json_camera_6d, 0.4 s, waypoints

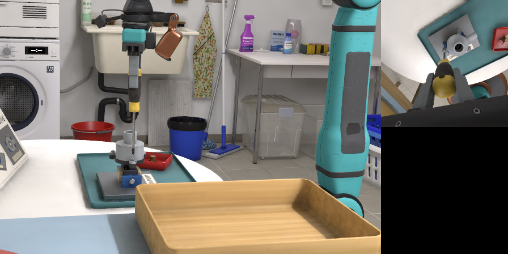R -128 -105 1457, -4 97 22, 4 -22 97, 31. Camera 1217, 5 -97 -22
{"arm": {"position": [-0.128, -0.105, 1.457], "rotation": [-0.998, -0.052, 0.026, 0.037, -0.220, 0.975], "gripper": 0.031}}

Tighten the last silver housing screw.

{"arm": {"position": [-0.129, -0.101, 1.459], "rotation": [-0.999, -0.049, 0.017, 0.027, -0.221, 0.975], "gripper": 0.023}}
